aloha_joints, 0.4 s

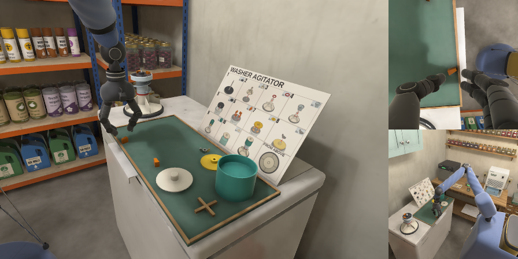R joints 127 34 -126 125 -62 17 1, 626 -158 70, 0 1 -100, -99 10 0, 33, tips 0 -28 177, 15 27 178, -15 27 178. Torso joints 576. Base. Camera 462 -924 453, 47 76 -46, 86 -51 4
[2.213, 0.595, -2.191, 2.178, -1.084, 0.298, 0.024, 0.22, 0.000, -0.028, 0.177, 0.015, 0.027, 0.178, -0.015, 0.027, 0.178, 0.576, 0.000, 0.000, 0.000]

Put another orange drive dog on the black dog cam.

[2.197, 0.593, -2.195, 2.169, -1.080, 0.285, 0.022, 0.22, 0.000, -0.028, 0.177, 0.015, 0.027, 0.178, -0.015, 0.027, 0.178, 0.576, 0.000, 0.000, 0.000]
